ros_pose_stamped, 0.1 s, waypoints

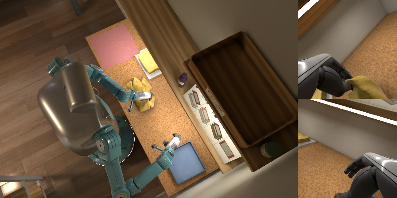R 340 -383 182, 10 42 -90, 100 -5 8, 52, tips 15 13 124, 21 80 126, 4 80 125. L 390 -86 123, 19 -7 -98, -93 30 -20, 0, tips 10 -45 122, 21 -53 125, 4 -58 125. Base. Camera 108 -497 1698, 17 25 -95, 81 -59 -1
right_pose: {position: {x: 0.3397, y: -0.3831, z: 0.1821}, orientation: {x: -0.701, y: -0.679, z: -0.184, w: 0.118}}
right_gripper: {position: 0.0522}
right_thumb: {thumb_x: 0.0153, thumb_y: 0.0131, thumb_z: 0.1241}
right_index: {index_x: 0.0209, index_y: 0.0803, index_z: 0.1256}
right_middle: {middle_x: 0.0044, middle_y: 0.0803, middle_z: 0.1249}
left_pose: {position: {x: 0.3904, y: -0.0857, z: 0.1230}, orientation: {x: -0.586, y: 0.804, z: -0.084, w: 0.057}}
left_gripper: {position: 0.0000}
left_thumb: {thumb_x: 0.0097, thumb_y: -0.0446, thumb_z: 0.1220}
left_index: {index_x: 0.0207, index_y: -0.0534, index_z: 0.1252}
left_middle: {middle_x: 0.0043, middle_y: -0.0585, middle_z: 0.1253}
base: {forward: 0.0000, left: 0.0000, turn_left: 0.000}

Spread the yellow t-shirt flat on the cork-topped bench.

right_pose: {position: {x: 0.3397, y: -0.3830, z: 0.1821}, orientation: {x: -0.701, y: -0.679, z: -0.184, w: 0.119}}
right_gripper: {position: 0.0521}
right_thumb: {thumb_x: 0.0154, thumb_y: 0.0137, thumb_z: 0.1245}
right_index: {index_x: 0.0209, index_y: 0.0806, index_z: 0.1257}
right_middle: {middle_x: 0.0043, middle_y: 0.0800, middle_z: 0.1255}
left_pose: {position: {x: 0.3885, y: -0.1049, z: 0.1121}, orientation: {x: -0.585, y: 0.804, z: -0.084, w: 0.057}}
left_thumb: {thumb_x: 0.0178, thumb_y: -0.0662, thumb_z: 0.1120}
left_index: {index_x: 0.0196, index_y: -0.0351, index_z: 0.1163}
left_middle: {middle_x: 0.0048, middle_y: -0.0480, middle_z: 0.1204}
